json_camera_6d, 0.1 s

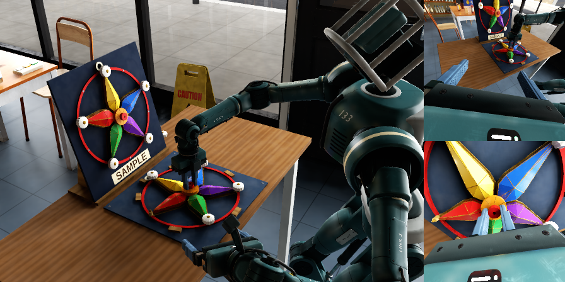R -73 144 1513, 2 85 53, 77 -35 54, 25. L 1 211 959, -41 -13 90, 91 -11 40, 110. Base. Camera 975, -1 -85 -53
{"right": {"position": [-0.073, 0.144, 1.513], "rotation": [-0.639, -0.398, 0.658, 0.769, -0.349, 0.536], "gripper": 0.025}, "left": {"position": [0.001, 0.211, 0.959], "rotation": [-0.050, -0.984, -0.169, 0.910, -0.114, 0.398], "gripper": 0.110}, "base": [0.000, 0.000, 0.000]}

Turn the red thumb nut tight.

{"right": {"position": [-0.073, 0.144, 1.513], "rotation": [-0.624, -0.405, 0.669, 0.781, -0.341, 0.523], "gripper": 0.016}, "left": {"position": [0.001, 0.211, 0.959], "rotation": [-0.049, -0.984, -0.170, 0.910, -0.114, 0.398], "gripper": 0.110}, "base": [0.000, 0.000, 0.000]}
